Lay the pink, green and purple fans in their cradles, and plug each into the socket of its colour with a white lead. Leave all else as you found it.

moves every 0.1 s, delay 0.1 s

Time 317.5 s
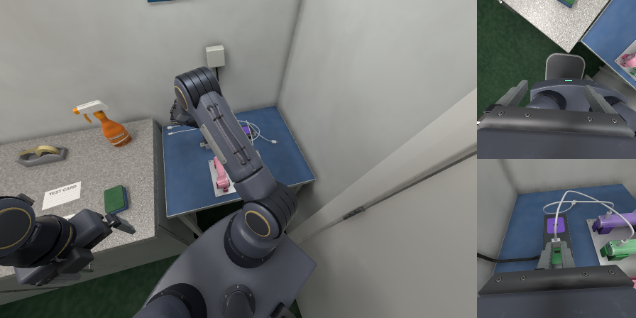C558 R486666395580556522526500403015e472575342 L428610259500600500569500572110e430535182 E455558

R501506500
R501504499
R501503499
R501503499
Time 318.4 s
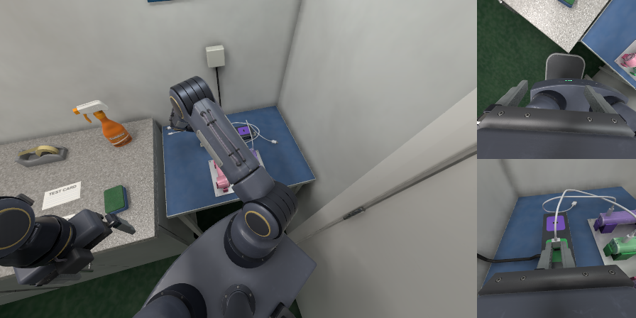C558 R486669395582553522526500403015e470578343 L428610259500600500569500572110e430535182 E455558

R501504499
R500504500
R500505500
R500507499499500501500
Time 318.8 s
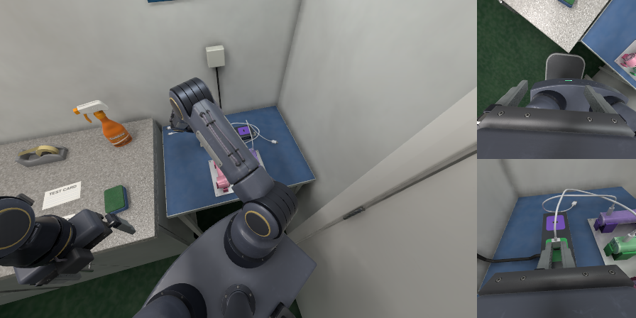C558 R486670395582552522526500403015e469579343 L428610259500600500569500572110e430535183 E455558

R500508499
R501509499
hold
R501509499
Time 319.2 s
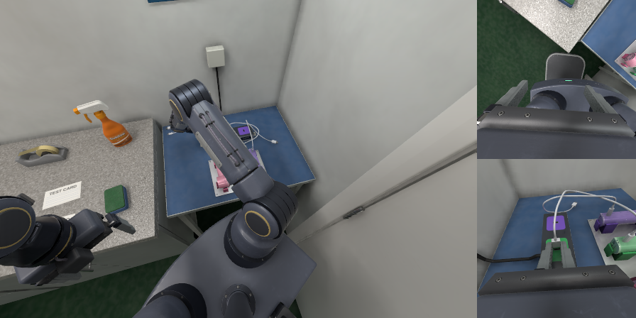C558 R486670395583551522526500403015e469580343 L427610259500600500569500572110e430535183 E455558

hold
hold
hold
R501510499
hold
R501511499
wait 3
R501509499
R501506499
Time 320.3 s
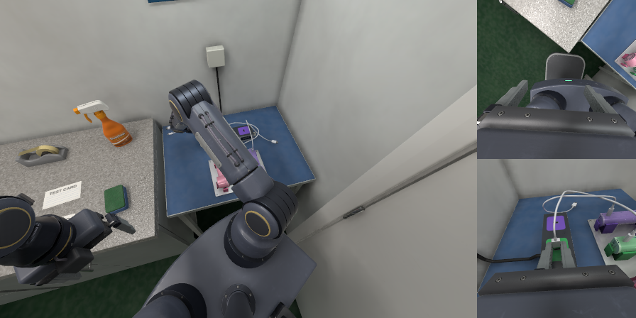C558 R486670396584550522526500403015e468581344 L428610259500600500569500572110e430535183 E455558

R501502499
R501500499
R500498499499502502500
R499497498500503501500
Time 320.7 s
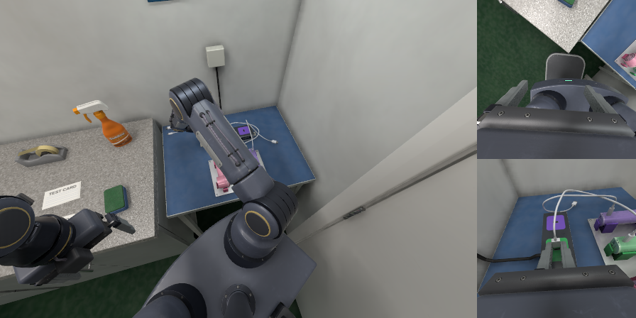C558 R486670395582552522526500403015e469579343 L428610259500600500569500572110e430535183 E455558

R499499499
R500502499500501500500
R501503499
R501503499
